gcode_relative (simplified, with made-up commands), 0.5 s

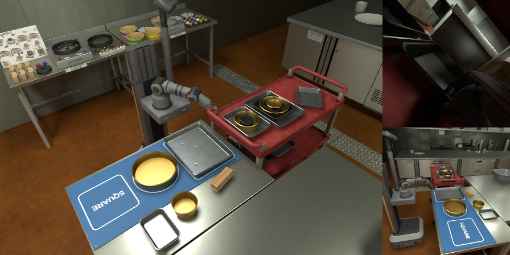R 590 295 556, 29 -1 -96, 96 -2 29, 0, tips 14 30 105, 17 40 100, 4 41 97. Base. Camera 1544 -749 1990, -63 42 -66, 59 81 -5

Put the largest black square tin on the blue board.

G91 G1 X-2.5 Y1.5 Z33.6 A0.0 B-2.9 C0.1 S0.0
M100 (thumb) -0.3 7.3 -4.0
